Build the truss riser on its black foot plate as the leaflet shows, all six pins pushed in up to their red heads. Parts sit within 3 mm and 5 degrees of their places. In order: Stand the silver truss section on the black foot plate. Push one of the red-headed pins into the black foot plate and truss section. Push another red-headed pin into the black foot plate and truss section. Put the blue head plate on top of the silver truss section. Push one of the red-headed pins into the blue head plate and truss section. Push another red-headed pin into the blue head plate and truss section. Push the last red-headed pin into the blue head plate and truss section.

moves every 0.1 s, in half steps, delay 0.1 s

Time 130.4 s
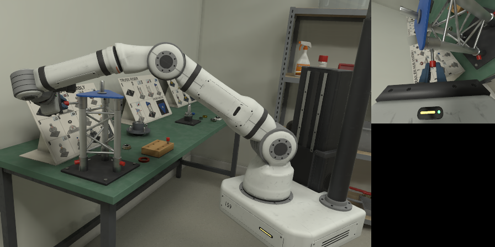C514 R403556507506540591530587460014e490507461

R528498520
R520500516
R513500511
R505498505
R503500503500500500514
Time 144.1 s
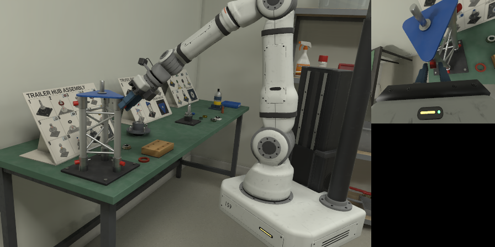C514 R451557511431573503540535585026e563465473

R547458499502498501540
R540444513503496505540
R528434530504494507540
R518430541503494505534
R509430547503494505500
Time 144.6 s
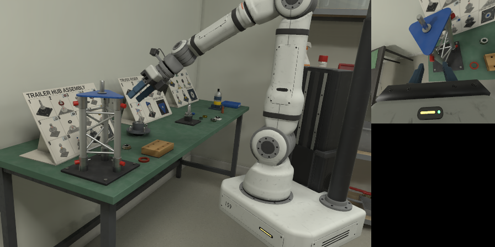C514 R460546513429570503537534586052e573464467

R504434549501494506500
R500442541
R500454533500498502500
R500474518
R500490508
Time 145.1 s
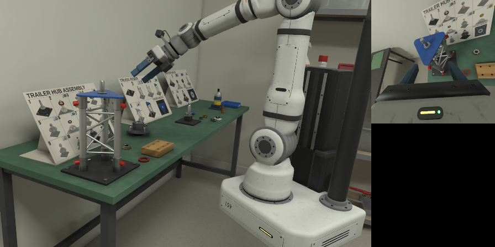C514 R461530524426568500532535588077e573464467

hold
hold
hold
hold
hold
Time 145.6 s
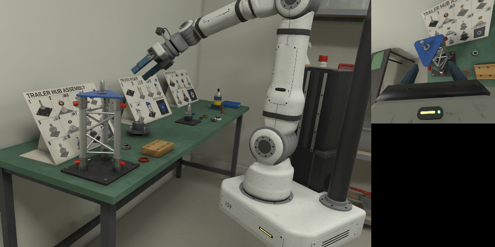C514 R461529525426568501532534588077e573464467

hold
hold
hold
hold
hold
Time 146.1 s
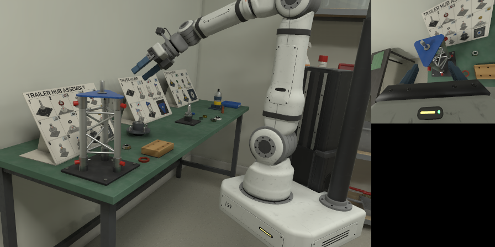C514 R461529525426568501532534588077e573464467

done
